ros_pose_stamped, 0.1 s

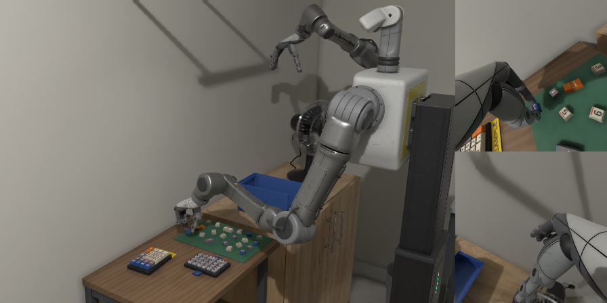R 535 -257 1382, 0 0 -100, 100 -6 0, 104, tips 9 -10 133, 25 112 135, 7 113 135, -11 113 131. L 641 259 843, 0 0 -100, -100 -1 0, 4, tips 16 -35 134, 17 -63 136, 6 -48 73, -11 -45 65. Base. Camera -365 1536 1647, 52 -80 -30, -83 -55 1
right_pose: {position: {x: 0.5355, y: -0.2571, z: 1.3817}, orientation: {x: -0.729, y: -0.685, z: -0.001, w: 0.001}}
right_gripper: {position: 0.1037}
right_thumb: {thumb_x: 0.0088, thumb_y: -0.0100, thumb_z: 0.1331}
right_index: {index_x: 0.0249, index_y: 0.1123, index_z: 0.1349}
right_middle: {middle_x: 0.0065, middle_y: 0.1127, middle_z: 0.1353}
right_ring: {ring_x: -0.0114, ring_y: 0.1132, ring_z: 0.1313}
left_pose: {position: {x: 0.6407, y: 0.2592, z: 0.8430}, orientation: {x: 0.709, y: -0.705, z: 0.001, w: 0.001}}
left_gripper: {position: 0.0039}
left_thumb: {thumb_x: 0.0161, thumb_y: -0.0354, thumb_z: 0.1340}
left_index: {index_x: 0.0172, index_y: -0.0634, index_z: 0.1362}
left_middle: {middle_x: 0.0065, middle_y: -0.0477, middle_z: 0.0729}
left_ring: {ring_x: -0.0109, ring_y: -0.0446, ring_z: 0.0652}
base: {forward: 0.0000, left: 0.0000, turn_left: 0.000}

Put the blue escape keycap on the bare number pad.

right_pose: {position: {x: 0.5352, y: -0.2568, z: 1.3820}, orientation: {x: -0.729, y: -0.685, z: 0.000, w: 0.001}}
right_thumb: {thumb_x: 0.0088, thumb_y: -0.0099, thumb_z: 0.1331}
right_index: {index_x: 0.0249, index_y: 0.1122, index_z: 0.1349}
right_middle: {middle_x: 0.0065, middle_y: 0.1127, middle_z: 0.1354}
right_ring: {ring_x: -0.0114, ring_y: 0.1130, ring_z: 0.1314}
left_pose: {position: {x: 0.6136, y: 0.2916, z: 0.8478}, orientation: {x: 0.818, y: -0.576, z: 0.000, w: 0.002}}
left_gripper: {position: 0.0000}
left_thumb: {thumb_x: 0.0170, thumb_y: -0.0418, thumb_z: 0.1331}
left_index: {index_x: 0.0179, index_y: -0.0580, index_z: 0.1347}
left_middle: {middle_x: 0.0064, middle_y: -0.0476, middle_z: 0.0727}
left_ring: {ring_x: -0.0109, ring_y: -0.0446, ring_z: 0.0651}
base: {forward: -0.0001, left: 0.0000, turn_left: 0.000}
